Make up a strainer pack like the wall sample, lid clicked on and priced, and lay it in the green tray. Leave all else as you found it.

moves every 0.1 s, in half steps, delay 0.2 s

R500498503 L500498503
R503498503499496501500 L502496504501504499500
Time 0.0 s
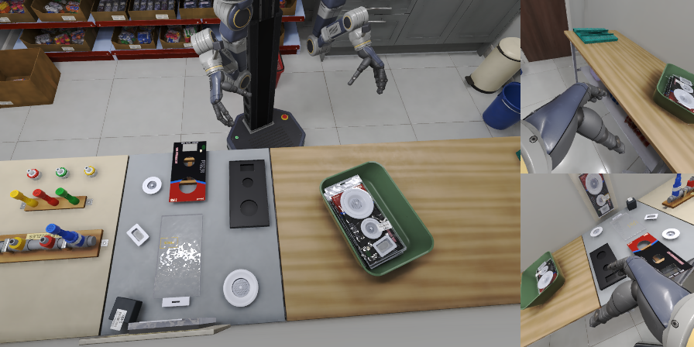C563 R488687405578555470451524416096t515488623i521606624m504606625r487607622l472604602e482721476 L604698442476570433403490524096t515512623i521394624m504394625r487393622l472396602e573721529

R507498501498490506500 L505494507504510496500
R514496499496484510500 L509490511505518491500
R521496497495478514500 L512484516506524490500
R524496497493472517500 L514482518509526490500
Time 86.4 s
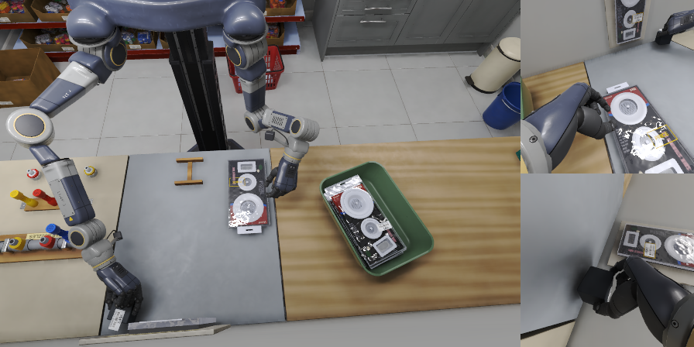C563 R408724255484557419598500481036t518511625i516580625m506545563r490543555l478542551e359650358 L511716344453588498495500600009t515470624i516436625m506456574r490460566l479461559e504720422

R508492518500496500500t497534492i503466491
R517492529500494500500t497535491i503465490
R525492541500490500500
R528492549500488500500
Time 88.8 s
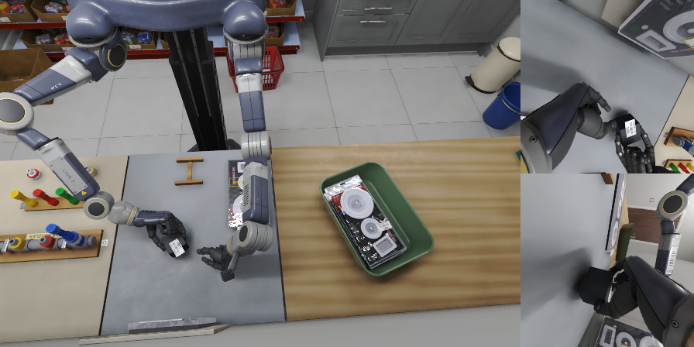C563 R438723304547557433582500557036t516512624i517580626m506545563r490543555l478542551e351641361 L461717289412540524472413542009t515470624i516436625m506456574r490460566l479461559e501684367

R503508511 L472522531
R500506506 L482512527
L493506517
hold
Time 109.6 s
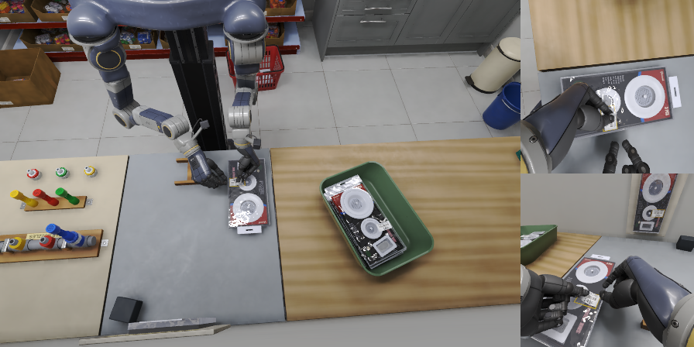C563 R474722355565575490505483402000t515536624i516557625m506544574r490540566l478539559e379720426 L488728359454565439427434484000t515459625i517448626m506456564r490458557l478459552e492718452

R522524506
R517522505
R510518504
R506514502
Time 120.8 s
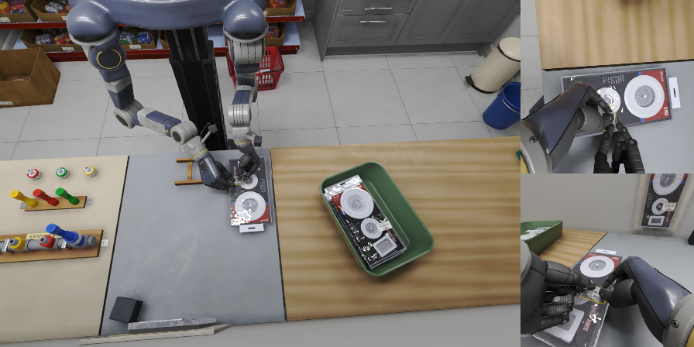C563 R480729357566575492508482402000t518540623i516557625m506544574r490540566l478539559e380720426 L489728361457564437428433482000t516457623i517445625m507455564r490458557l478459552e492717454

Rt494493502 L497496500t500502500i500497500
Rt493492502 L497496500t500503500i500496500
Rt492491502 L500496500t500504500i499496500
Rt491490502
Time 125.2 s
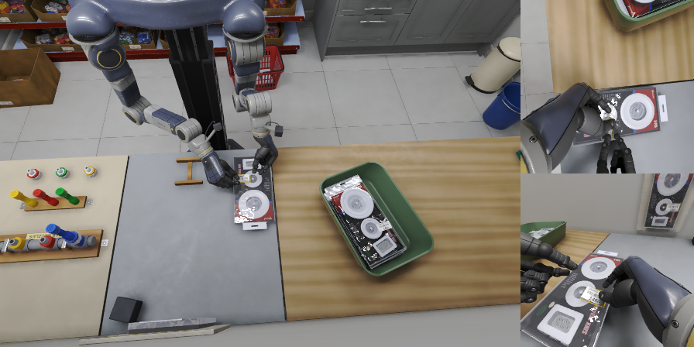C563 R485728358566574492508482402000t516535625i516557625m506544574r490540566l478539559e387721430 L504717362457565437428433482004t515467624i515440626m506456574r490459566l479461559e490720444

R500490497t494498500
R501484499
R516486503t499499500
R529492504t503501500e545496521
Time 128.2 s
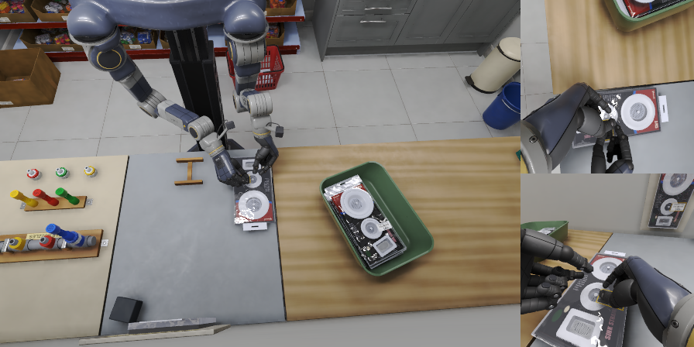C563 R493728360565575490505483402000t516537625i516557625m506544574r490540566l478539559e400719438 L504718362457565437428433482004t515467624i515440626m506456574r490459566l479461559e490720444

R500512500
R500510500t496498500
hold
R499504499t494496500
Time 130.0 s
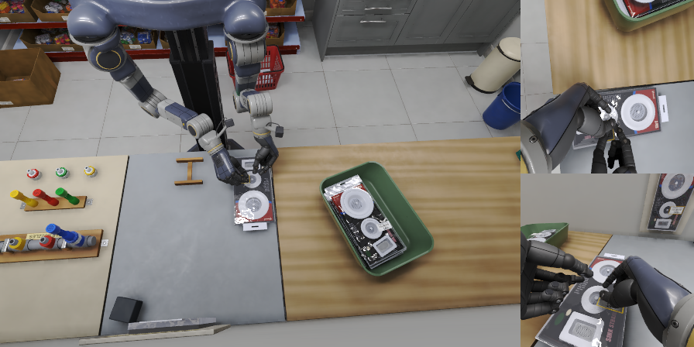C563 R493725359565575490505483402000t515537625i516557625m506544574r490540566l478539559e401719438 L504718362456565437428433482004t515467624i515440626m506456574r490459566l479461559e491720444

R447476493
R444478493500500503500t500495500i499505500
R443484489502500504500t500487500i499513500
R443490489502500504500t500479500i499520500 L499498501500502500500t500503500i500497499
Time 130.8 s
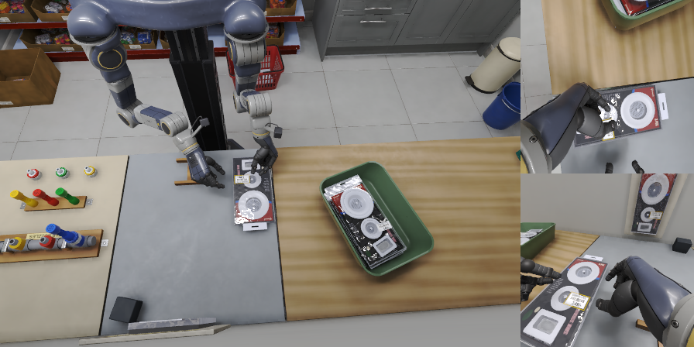C563 R470719355561579491505484401029t515517625i515577625m506544574r490540566l478539559e382721427 L503718361455565439426434485014t515474624i515433625m507456575r490459566l479461559e491720443

R401498476504502514500e419476476 L452498484495530485500
R399498475504502514500e424474486 L449500482495532485500
R399498475504500514500e429470493 L449500482495532485500
R401498476504500514500 L449500482495532485500
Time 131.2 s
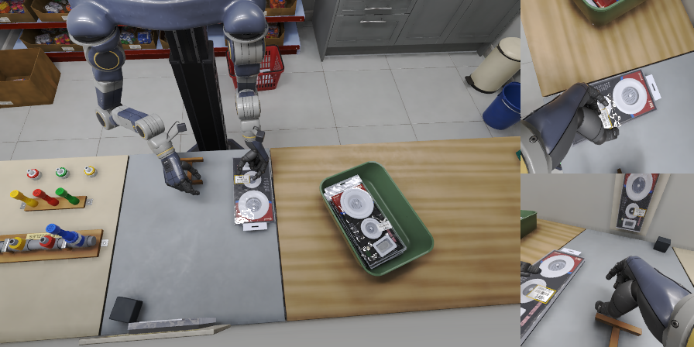C563 R449719350553584493506488401032t515514625i515579625m506544574r490540566l478539559e365717421 L493718358450568447418443503032t515485624i515421625m506456575r490459566l479461559e492720444

R401498476504502514500 L449500482495532485500
R401496476505502512500 L449500482495532485500
R402496475505502512500 L449498482495532485500
R402498475504502514500 L449498482496534483500
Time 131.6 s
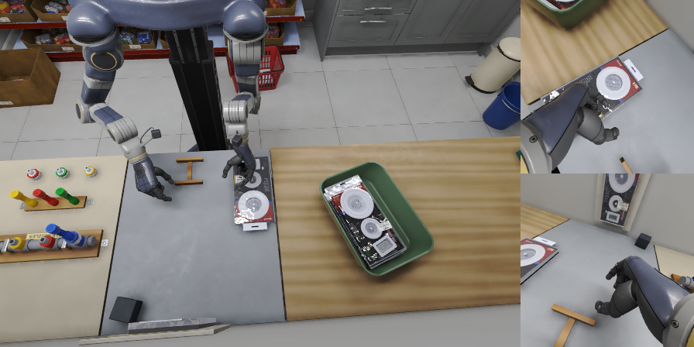C563 R429719345545589495506491401032t515514625i515579625m506544574r490540566l478539559e350710420 L483718355447572456415452522032t515486624i515421625m506456575r490459566l479461559e494720442

R402498475504502514500 L449498482495534485500
R402498475504500514500e451456507 L449500482496532486500
R404498476504500514500e454456507 L449500482496532486500
R406498476503502511500e464460508 L449500482495532485500
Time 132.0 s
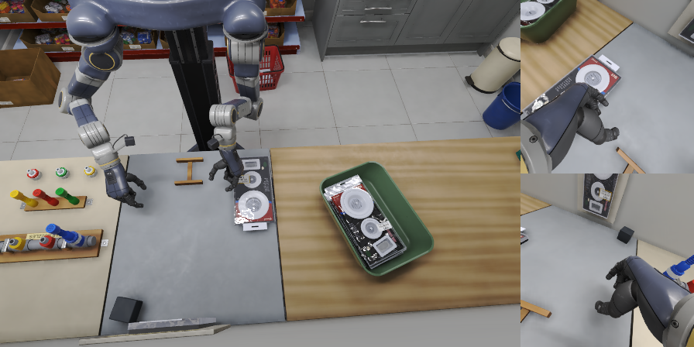C563 R404719338535594498505496400032t515514625i515579625m506544574r490540566l478539559e338701422 L470718350446578468420464548032t515486624i515421625m506456575r490459566l479461559e496721436

R418498481503502511500 L449498482495532485500
R434498484502502510500 L451498483495532485500
R454498489502500507500 L451500483495532485500
R473498495502500504500 L449500482495532485500
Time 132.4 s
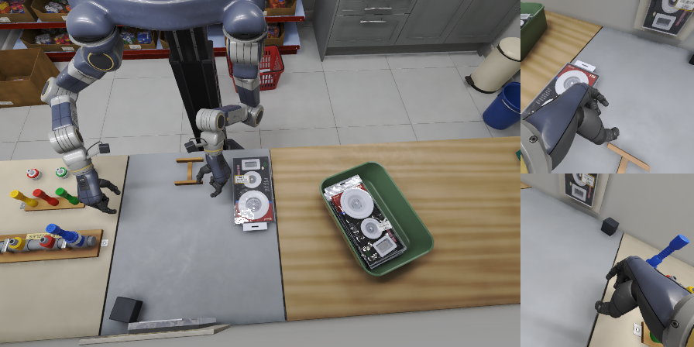C563 R384719333527596500505499400032t515514625i515579625m506544574r490540566l478539559e330692424 L459719346450584478430475567032t515486624i515421625m506456575r490459566l479461559e496721428

R489498498 L448498483496532486500
L448498483496534486500
L449500482495534485500
L449500482494532486500
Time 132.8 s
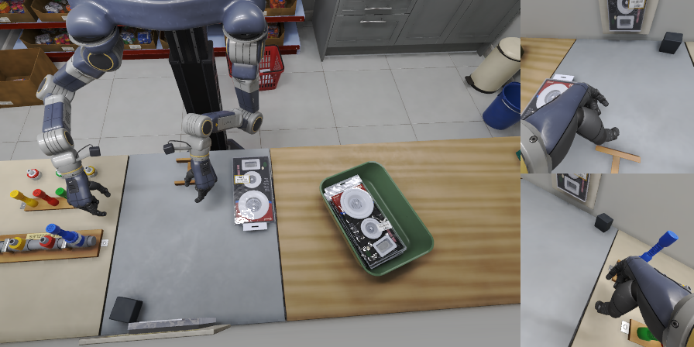C563 R379719332524597501505500400032t515514625i515579625m506544574r490540566l478539559e328690424 L447719342456589488447485583032t515486624i515421625m506456575r490459566l479461559e494720419

L448498483494532486500
L448498483495532485500e494486452
L450500485496532486500
L454500483496530486500
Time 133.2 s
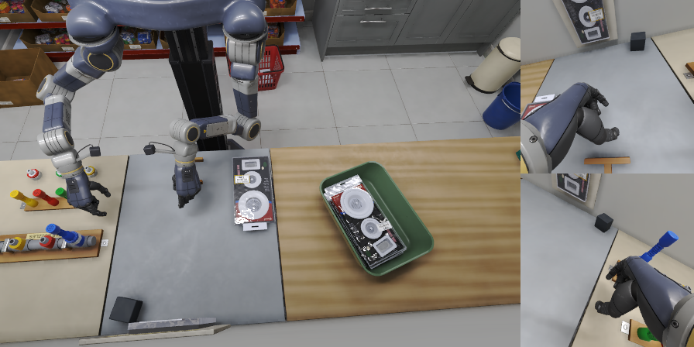C563 R379719332524597501505500400032t515514625i515579625m506544574r490540566l478539559e328690424 L437719339463593493465493593032t515486624i515421625m506456575r490459566l479461559e492718411

L457498486495528488500
L464498489495522490500
L476498494498516493500
L486498498498510496500
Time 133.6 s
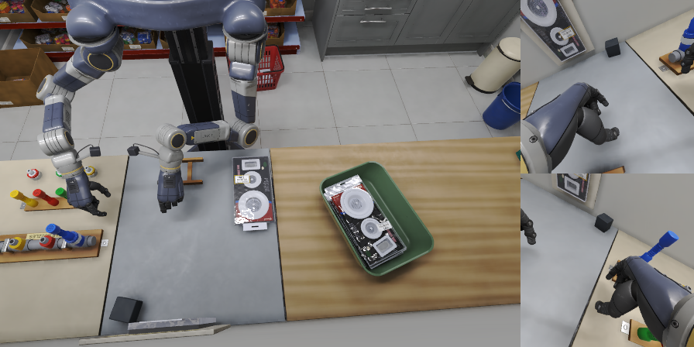C563 R379719332524597501505500400032t515514625i515579625m506544574r490540566l478539559e328690424 L426719335473596498489499599032t515486624i515421625m506456575r490459566l479461559e490715401

L494500500
hold
hold
hold
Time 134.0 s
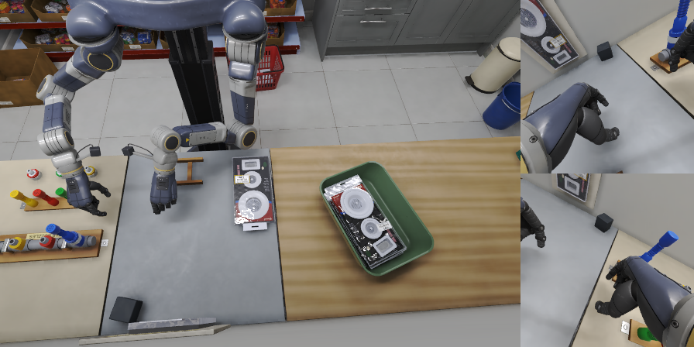C563 R379719332524597501505500400032t515514625i515579625m506544574r490540566l478539559e328690424 L423720334476597499495500600032t515486624i515421625m506456575r490459566l479461559e489713398

hold
L503498503
R503498503
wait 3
B499503500
B496513500
B493526501
B489539501
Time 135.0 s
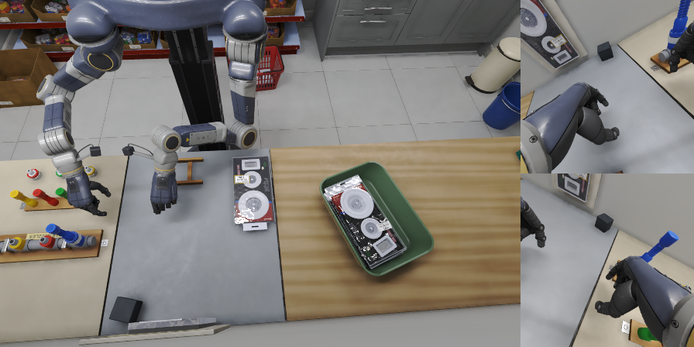C563 R379719332524597501505500400032t515514625i515579625m506544574r490540566l478539559e329690424 L423720334476597499495500600032t515486624i515421625m506456575r490459566l479461559e489713398

B486549502
B484556502
L503498503 B484557502
B484555501
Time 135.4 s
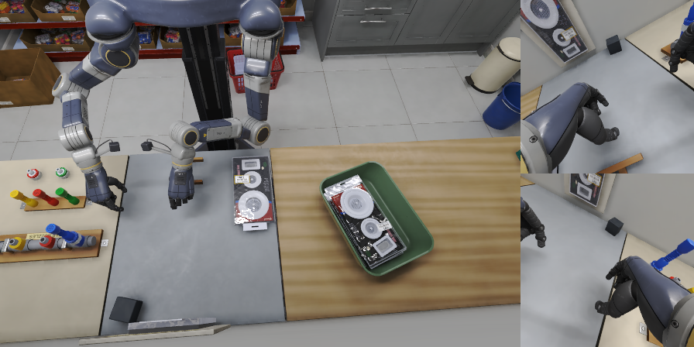C563 R395719337525597501505500400032t515514625i515579625m506544574r490540566l478539559e344690429 L439720339476597499495500600032t515486624i515421625m506456575r490459566l479461559e505713404

B485550501
B488541501
B492530501
B495517501
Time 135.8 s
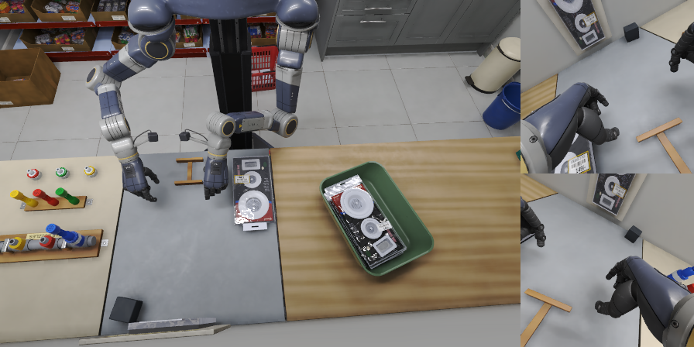C563 R420719345524597501505500400032t515514625i515579625m506544574r490540566l478539559e368690437 L464719348476597499494500600032t515486624i515421625m506456575r490459566l479461559e529713412

B498508500
B500511500
B501525500
B500541501
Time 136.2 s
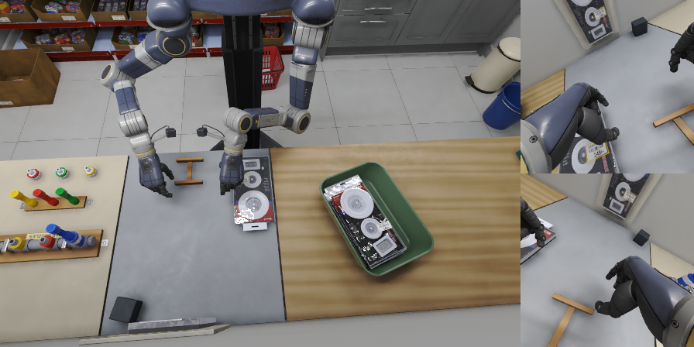C563 R430719348524597501506500400032t515514625i515579625m506544574r490540566l478539559e377690440 L473719351476597499494500600032t515486624i515421625m506456575r490459566l479461559e538713415

B500552502
B499558502
B499560502
B500557501
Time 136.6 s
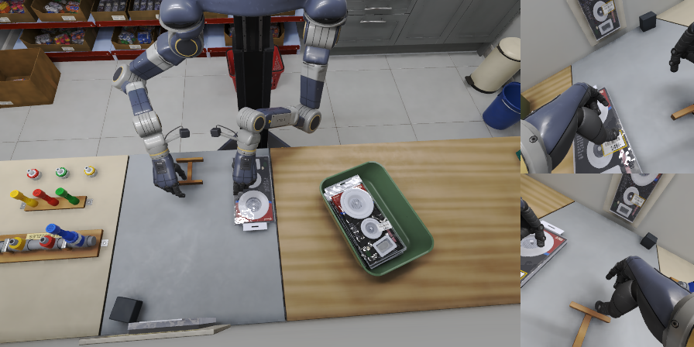C563 R444719349525597501506500400032t515514625i515579625m506544574r490540566l478539559e393690440 L488719351476597499494500600032t515486624i515421625m506456575r490459566l479461559e554713417

B500550501
B500540501
B500528501
B500514500
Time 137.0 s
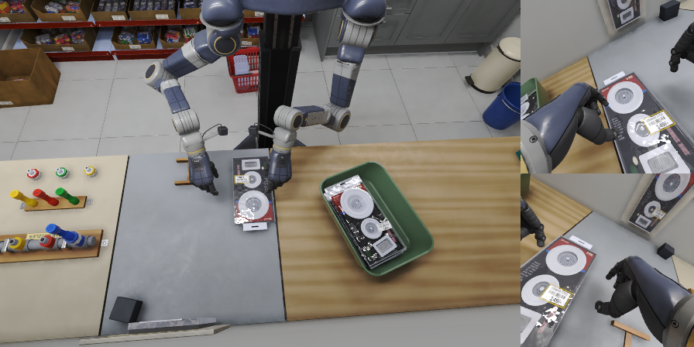C563 R470719350524597501506500400032t515514625i515579625m506544574r490540566l478539559e418690442 L514719353476597499493500600032t515486624i515421625m506456575r490459566l479461559e578713418

hold
hold
hold
hold
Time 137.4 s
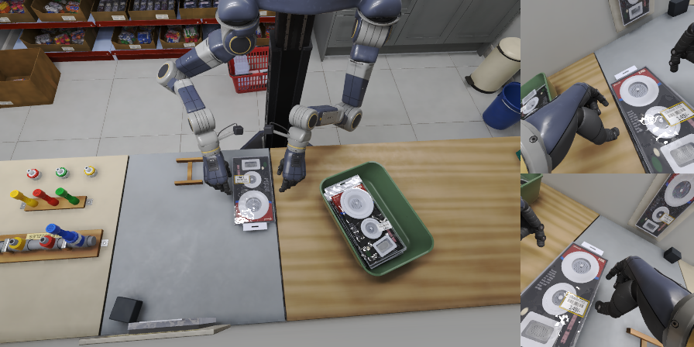C563 R479719351524597502506500400032t515514625i515579625m506544574r490540566l478539559e426690442 L523719354476597499493500600032t515486624i515421625m506456575r490459566l479461559e586713419

hold
hold
hold
hold
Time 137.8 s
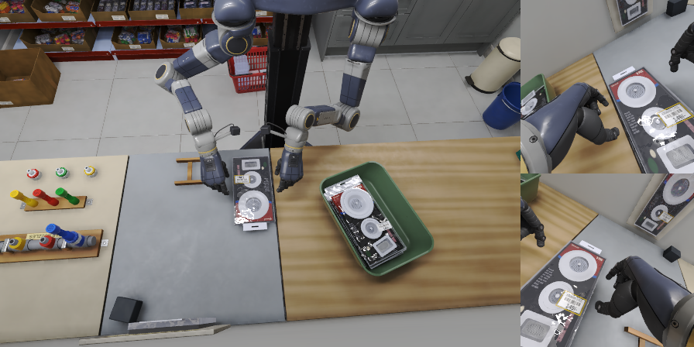C563 R478719351524597502506500400032t515514625i515579625m506544574r490540566l478539559e425690442 L521719354476597499493500600032t515486624i515421625m506456575r490459566l479461559e586713419

hold
R500516500 L500516500
R500534500 L500534500
R500540500 L499540501
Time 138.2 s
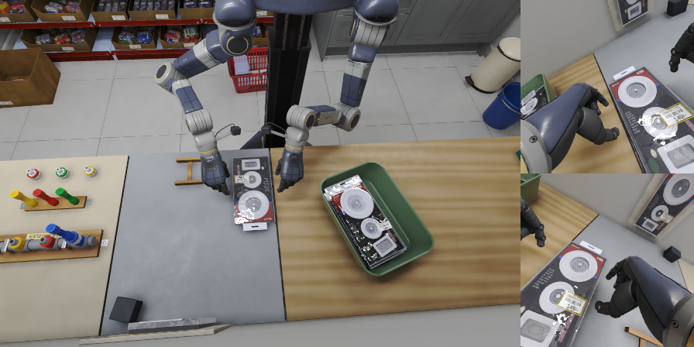C563 R478719351524597502506500400032t515514625i515579625m506544574r490540566l478539559e425690442 L521719354476597499493500600032t515486624i515421625m506456575r490459566l479461559e586713419

R500538500 L497538500
R499536501 L497536500
R501534501 L499534501
R509526502 L495524503
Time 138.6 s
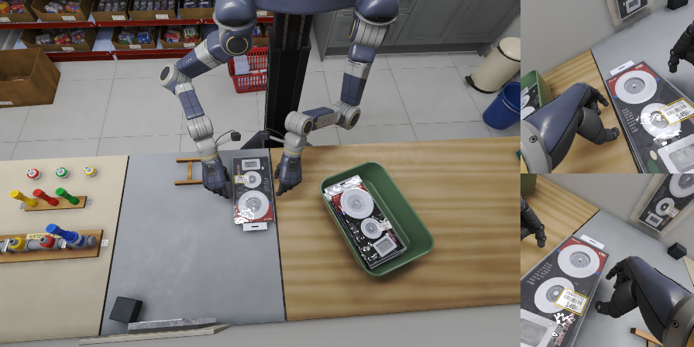C563 R477726350524597502506500400032t515514625i515579625m506544574r490540566l478539559e428694444 L521726353476597499493500600032t515486624i515421625m506456575r490459566l479461559e587715422

R514516502 L489516501
R516508503 L486508501
R516502503 L487502499
R516498503 L489498501
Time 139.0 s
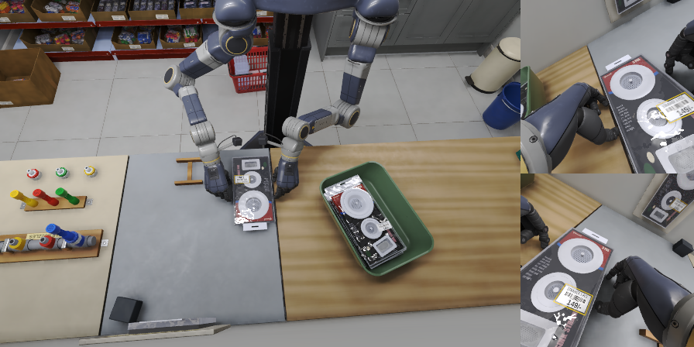C563 R479733350524597502506500400032t515514625i515579625m506544574r490540566l478539559e430696445 L519733353476597499493500600032t515486624i515421625m506456575r490459566l479461559e587716424

R516498503t502500500 L490498502t502500500
L492498503
Rt505500500 Lt504500500i502500500
Ri502500500 Lt506500500i503500500
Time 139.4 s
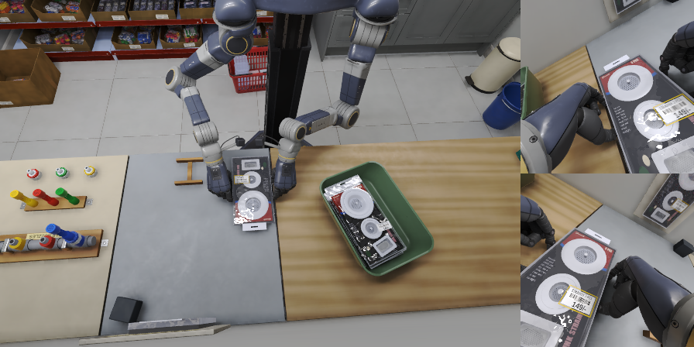C563 R480734350524597501506500400032t512514624i514579625m506544574r490540566l478539559e431697445 L517734353477597499493500600032t512486624i513421625m506456575r490459566l479461559e586715423

Rt506500500 Lt506500501
R513496503i503500500 L492496503t507500501
R513486503t507500500i503499501e492492491 L492486503i503500501
R514474505i503499501 L492472503t507500501
R514458505t508500501i503499501 L493456505t507501501i503501501
R514442505t508500501 L493442505t508501500
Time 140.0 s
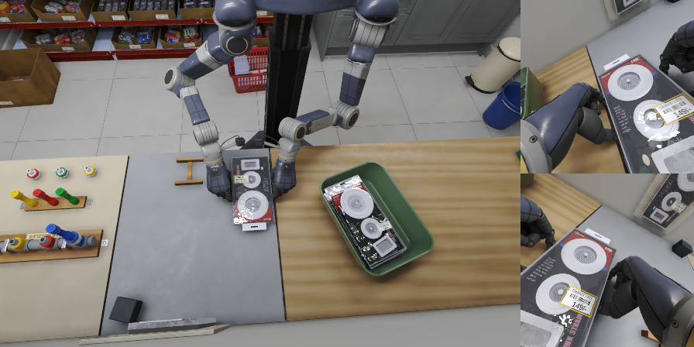C563 R480732350523597501505500400032t512514624i514580625m506544574r490540566l478539559e430697445 L517732352477597499492499600032t513485624i514420625m506456575r490459566l479461559e586715422

R517430505 L493428505t508501500i503501500
R521424503t509500500i503499500 L496422504
R533424502501496499500e482466452 L507422504499500501500t509500500
R548428500500494497500e485464441 L523426504
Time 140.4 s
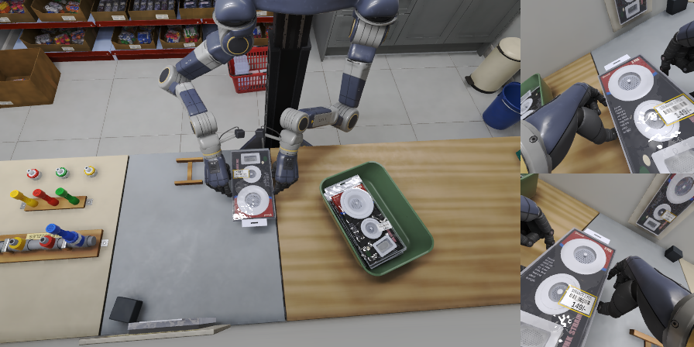C563 R480720350523597501505500400032t513514624i515580626m506544574r490540566l478539559e427693441 L518720352477597499492500600033t513486625i515421626m506456575r490459566l479461559e584712418

R569444497500490497500t509501500e496472429 L543442503500498503500
R588462495500490497500e509480420 L560462502500496503500t509500500
R600478493500490497500t510501500 L572478500499494501500
R606490492500488497500 L579490501499494501500
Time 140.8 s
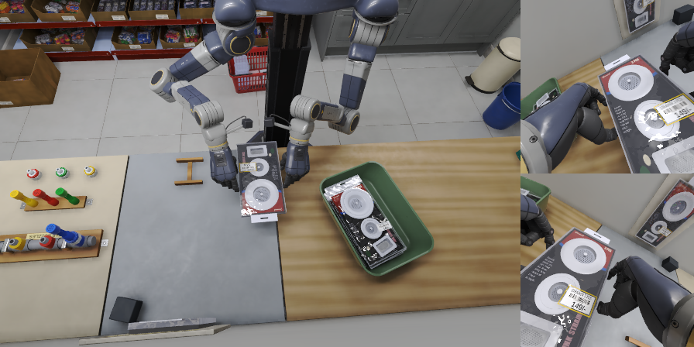C563 R488707348523597502509500400032t514514624i515579625m506544574r490540566l478539559e424686430 L526707352477597498489500599033t514486624i515421625m506456575r490459566l479461559e583709412

R610496493500488497500i502499500 L582496501499492501500t509500500
R611496492500488497500t510500500e544488414 L584498502499492501500t510500500
R614498492500488497500e552486415 L585498501499492501500i502501500
R614498492500488497500t511501500e559488419 L585498501499492501500
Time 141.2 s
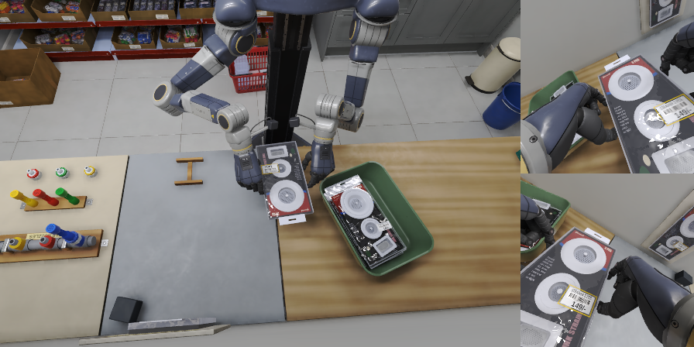C563 R508705345523597503515500401032t514514624i515580625m506544574r490540566l478539559e430684413 L545705351477597496482500598033t514486624i515421625m506456575r490459566l479461559e590712417

R614498492500488497500e566488422 L586498499499492501500
R616496493500488497500e572488428 L586498499500492500500t511500500
R614496495500488497500e577486435 L585498501500492500500
R613498493500488497500t512501500e579484442 L585498501499492501500
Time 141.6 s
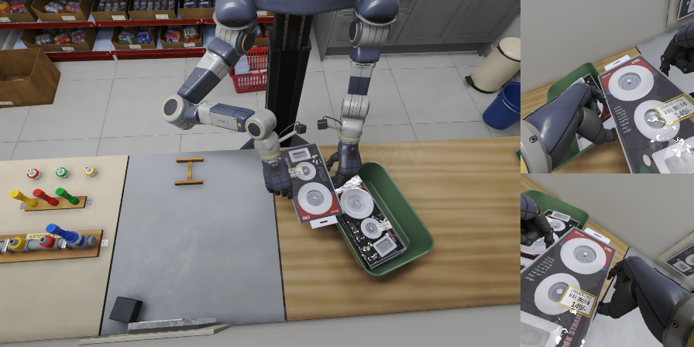C563 R526705342522597505522500402032t514514624i515579625m506544574r490540566l478539559e441681396 L563705350477597494476500597033t514486624i515421625m506456575r490459566l479461559e595715423

R614498495501488496500t512501501e582484447 L584498499499492501500
R613496496501488496500e584484454 L584498499499492501500t511500500
R607496496500488497500e583484461 L579498498499494501500
R602496497500490497500t512502500e579484468 L572498497500494500500
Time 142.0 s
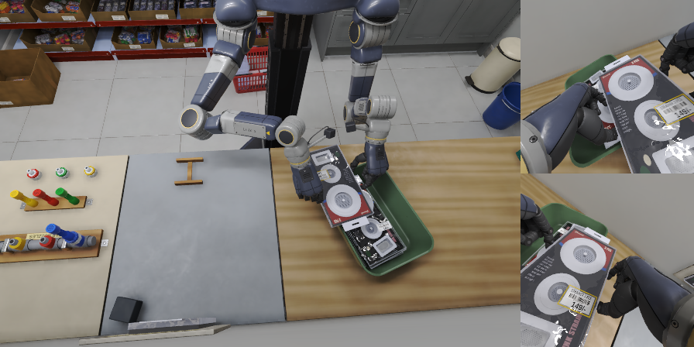C563 R550705338522597508530501405033t514514625i515579625m506544574r490540566l478539559e456677384 L587705350477597492468500595033t514486624i515421625m506456575r490459566l479461559e599716426

R588496498500492497500t512502500e569486476 L558498498500494500500
R572496503498492496500i501499500e557488484 L544498499499496501500
R554494505t512502499 L525498498499498501500
R539494508501496496500 L511498499
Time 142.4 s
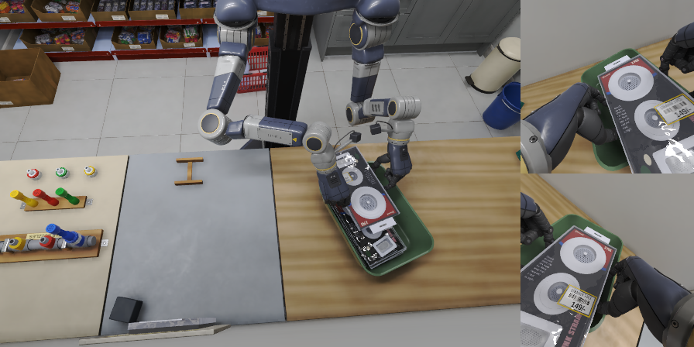C563 R566706335521597509536501407032t514514625i516579625m506544574r490540566l478539559e472674377 L602705349478597491463500593033t515486624i515421625m506456575r490459566l479461559e603716427

L499498499500500500500t511499501
R516496512t513502500
Ri501499501 L487498499
R513496512
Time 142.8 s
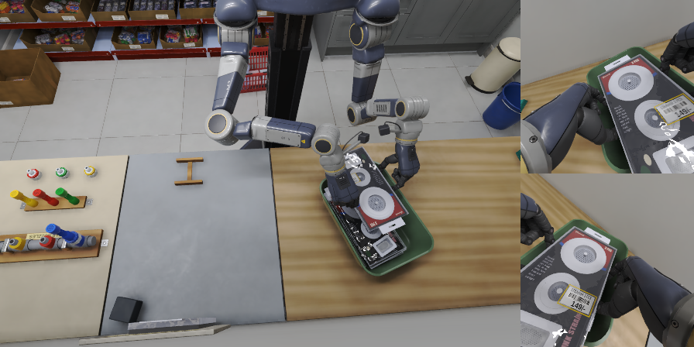C563 R573705334521597509538501408032t515514624i515579625m506544574r490540566l478539559e477672375 L608705349478597491461500592033t515486624i515421625m506456575r490459566l479461559e604715427

Lt512499500i501501500
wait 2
R515498492 L490500481
R518500473i501500499 L492504461
R523502456 L497506444499500501500t511500499
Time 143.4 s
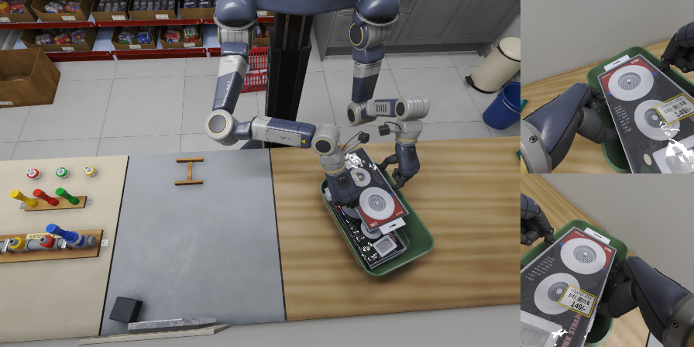C563 R573705334521597509538500408032t514514624i515579626m506544574r490540566l478539559e477672375 L608705349478597491461499592032t515486625i515421625m506456575r490459566l479461559e604715427

R525506448t513502499 L499508435
R524508449 L499510438e514482472
R523510456 L497514446i501500501
R521522473499500499500t513502500 L494526462
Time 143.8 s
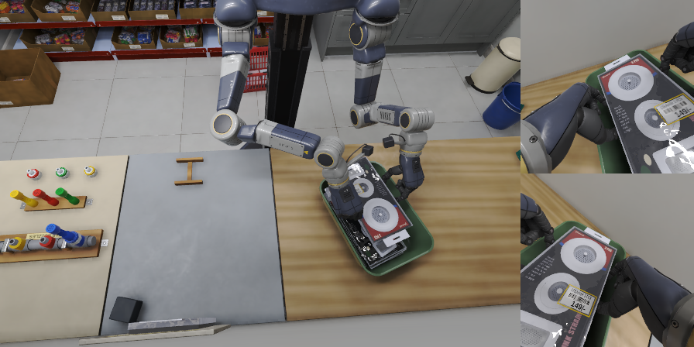C563 R575707323521597510539501408032t515514624i515579625m506544574r490540566l478539559e482671374 L610707338478597491461499592033t515486624i515421625m506456575r490459566l479461559e606713421

R516532488t513502500 L489536477
R513532501500500497500e514508502 L487536491i501501500
R512526508 L486528498
R512516511t513502500i501499501 L486520498
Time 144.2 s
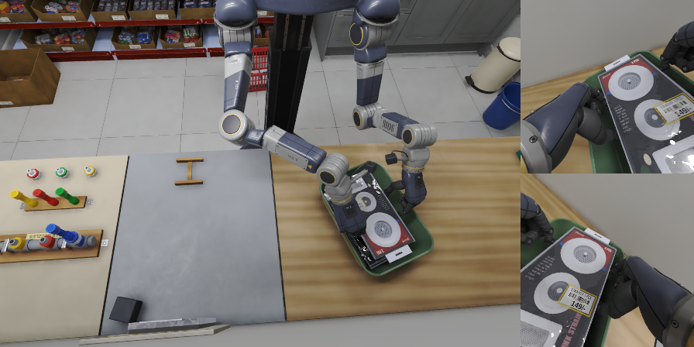C563 R577713314520598509539501408032t515514624i515579625m506544574r490540566l478539559e488671374 L612713330478597491461499592033t515486624i515420626m506456575r490459566l479461559e607711419

R513512512 L486514498
R515508510 L487512499500500503500
R515506510t513502500 L486508501i501501499
L486504501
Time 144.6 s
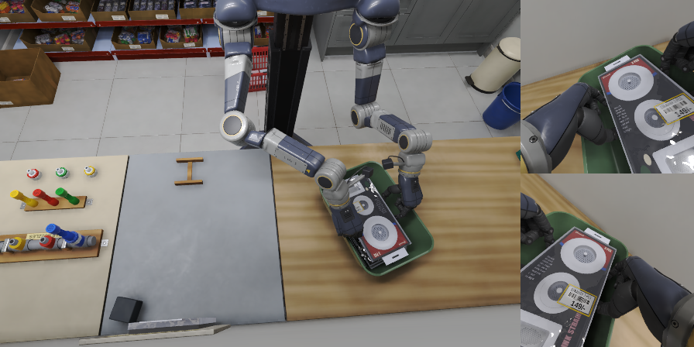C563 R576717314520597509539501408032t515514624i515579626m506544574r490540566l478539559e488673375 L612717329478597491461500592033t515486624i515421626m506456575r490459566l479461559e606713422

R512498511 Lt512499501
R508498509 L492500501
R503498508t513500500i500502499 L496500502t512502500i501498500
R500498506 L499498504t511502500
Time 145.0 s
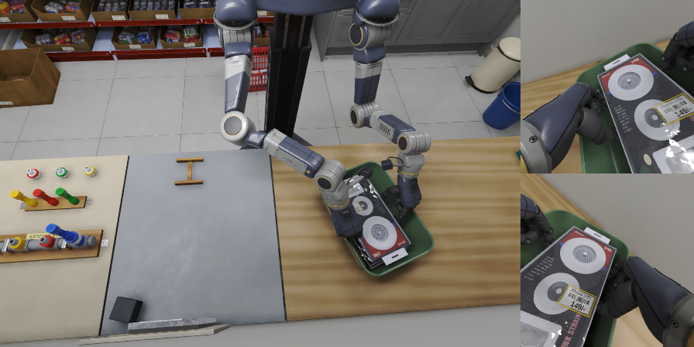C563 R576719314520597509539500408032t515514624i515579626m506544574r490540566l478539559e488673375 L612719329477597491460499592032t515486624i515421625m506456575r490459566l479461559e606713422

R497496503501500499500t511499500 L503498505t510502500
R496494502t509499500 L503498505
R496492502t506499500 L503496505t506501500i499500501
R497490503t503499500 L499490504t504501500
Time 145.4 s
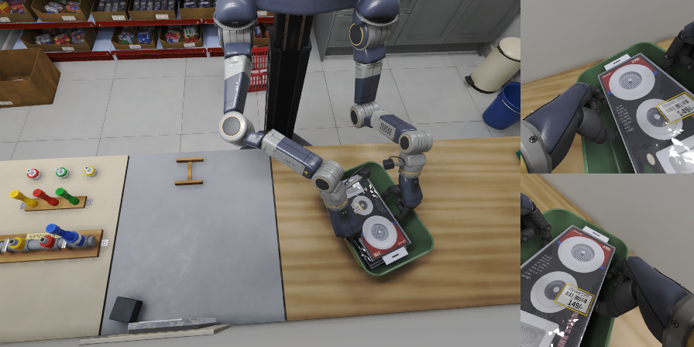C563 R575719314521597510539501408033t521514625i515581625m506544574r490540566l478539559e487674375 L613719330477597491461499592035t519488625i516419625m506456575r490459566l479461559e606713423

R500484503t501499500 L497486503t501500500i499500500
R500474503t499499500 L499476501t499500500
R499466504t498500500 L500466503t498500500
R496456504t497500500 L500456506t498500500
